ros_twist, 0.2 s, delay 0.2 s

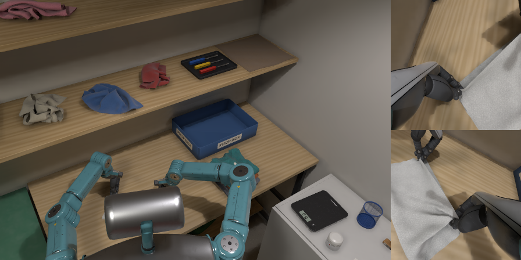R 528 -98 39, -38 15 -91, 92 14 -36, 0, tips 15 46 123, 22 52 126, 4 44 125. L 612 113 38, -40 10 -91, -85 34 41, 0, tips 15 -48 123, 22 -53 126, 4 -42 122. Base. Camera -462 19 1311, 74 -19 -65, -21 -98 4

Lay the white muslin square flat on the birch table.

right_twist: {linear: {x: -0.014, y: 0.000, z: -0.026}, angular: {x: 0.00, y: 0.07, z: 0.04}}
right_gripper: {position: 0.000}
right_thumb: {thumb_x: 0.000, thumb_y: 0.000, thumb_z: 0.000}
right_index: {index_x: 0.000, index_y: 0.000, index_z: 0.000}
right_middle: {middle_x: 0.000, middle_y: 0.000, middle_z: 0.000}
left_twist: {linear: {x: 0.012, y: -0.005, z: -0.030}, angular: {x: 0.02, y: 0.03, z: -0.01}}
left_gripper: {position: 0.000}
left_thumb: {thumb_x: 0.000, thumb_y: 0.000, thumb_z: 0.000}
left_index: {index_x: 0.000, index_y: 0.000, index_z: 0.000}
left_middle: {middle_x: 0.000, middle_y: 0.000, middle_z: 0.000}
cmd_vel: {linear: {x: 0.000, y: 0.000}, angular: {z: 0.00}}
